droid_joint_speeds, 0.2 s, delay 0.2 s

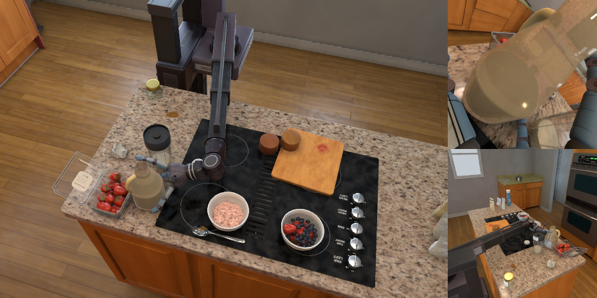R joints 77 155 212 108 84 -14, 12 -864 77, -90 -32 -31, -39 90 20, 142, tips 0 -112 126, 90 52 134, -78 45 143. Torso joints 593. Camera 444 -1461 1172, -16 59 -79, 96 28 2

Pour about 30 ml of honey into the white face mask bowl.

[0.00, 0.000, 0.000, 0.00, 0.00, 0.00, 0.00, 0.000, 0.000, 0.000, 0.000, 0.000, 0.000, 0.000, 0.000, 0.000, 0.000]
